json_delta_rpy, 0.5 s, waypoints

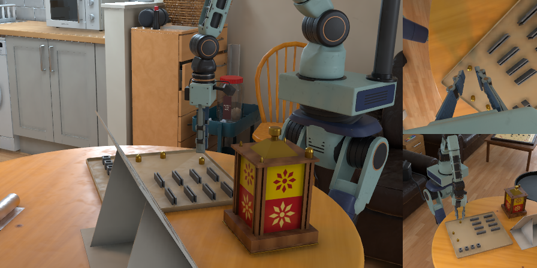R 371 -145 68, 0 0 -100, 79 62 0, 32. Base. Camera 1332 952 535, -63 -72 -29, -76 65 2

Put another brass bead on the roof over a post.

{"arm": {"position": {"x": -0.1, "y": -0.4, "z": -33.4}, "rotation": {"roll": -0.4, "pitch": -0.1, "yaw": 0.1}}, "base": {"forward": -0.1, "left": -0.1, "turn_left": 0.0}}
